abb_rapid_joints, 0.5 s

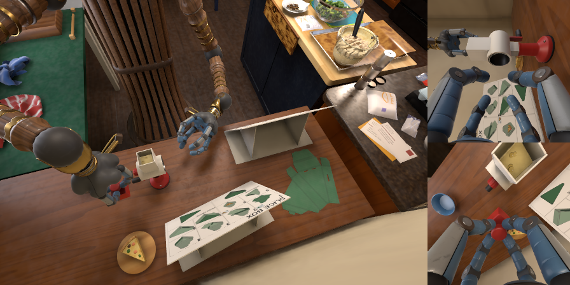R joints 31 95 -91 81 94 -90 46, 787 -148 264, 0 0 -100, 100 6 0, 26, tips 0 -22 179, 22 0 179, 0 24 179, -23 0 179. L joints -73 -23 68 115 94 -39 -22, 655 115 160, 64 -77 0, -54 -45 -71, 57, tips 0 38 179, 38 0 179, 0 -38 179, -38 0 179. Torso joints 353. Base. Camera 1051 83 927, -44 16 -88, 29 96 3
T_ROB_R: MoveAbsJ [31.2,94.6,-90.7,81.1,94.3,-89.8,46.4], vmax, fine, tool0;
T_ROB_R: g_MoveTo 26.0;
T_ROB_R: Set_thumb [0.0,-21.7,178.7];
T_ROB_R: Set_index [22.4,-0.2,178.9];
T_ROB_R: Set_middle [-0.2,23.9,178.7];
T_ROB_R: Set_ring [-23.1,-0.2,178.6];
T_ROB_L: MoveAbsJ [-72.8,-23.4,67.5,115.3,94.1,-39.5,-21.8], vmax, fine, tool0;
T_ROB_L: g_MoveTo 56.7;
T_ROB_L: Set_thumb [0.0,38.3,179.2];
T_ROB_L: Set_index [38.0,0.0,178.9];
T_ROB_L: Set_middle [-0.3,-38.0,178.6];
T_ROB_L: Set_ring [-38.5,-0.2,179.2];
Set_torso [353.3];
Set_base [0.0,0.0,0.0];

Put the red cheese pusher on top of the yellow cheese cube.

T_ROB_R: MoveAbsJ [28.6,100.7,-85.7,84.1,100.5,-95.5,53.7], vmax, fine, tool0;
T_ROB_R: g_MoveTo 11.2;
T_ROB_R: Set_thumb [0.0,-14.0,174.8];
T_ROB_R: Set_index [10.5,-0.1,172.9];
T_ROB_R: Set_middle [-0.2,12.0,172.7];
T_ROB_R: Set_ring [-11.3,-0.2,172.7];
T_ROB_L: g_MoveTo 56.8;
T_ROB_L: Set_index [38.2,0.0,179.0];
T_ROB_L: Set_middle [-0.4,-37.7,178.8];
T_ROB_L: Set_ring [-38.3,-0.3,179.1];
Set_base [0.1,0.1,0.0];
